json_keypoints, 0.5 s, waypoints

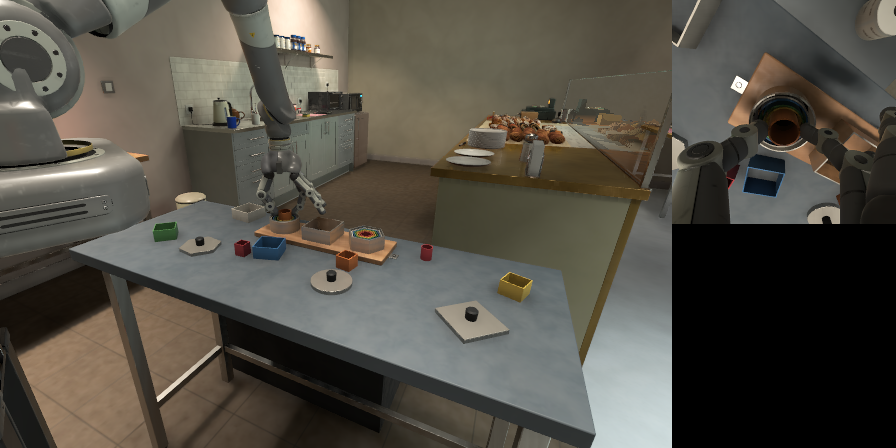R 574 287 928, 1 -2 -100, 81 -59 2, 35, tips 0 -30 176, 30 113 166, 0 28 178, -30 110 168. Base. Camera 77 -549 1271, 59 71 -38, 77 -64 0
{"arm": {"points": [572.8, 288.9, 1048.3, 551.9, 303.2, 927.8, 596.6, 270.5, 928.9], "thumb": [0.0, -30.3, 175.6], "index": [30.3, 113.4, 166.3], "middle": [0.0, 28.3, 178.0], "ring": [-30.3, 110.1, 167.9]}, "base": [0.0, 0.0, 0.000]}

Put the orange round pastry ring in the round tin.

{"arm": {"points": [572.5, 288.9, 1044.3, 552.6, 302.7, 923.8, 595.9, 271.0, 924.9], "thumb": [0.0, -31.3, 175.6], "index": [30.3, 113.9, 165.9], "middle": [0.0, 27.4, 178.0], "ring": [-30.3, 110.0, 167.9]}, "base": [0.2, 0.0, -0.001]}
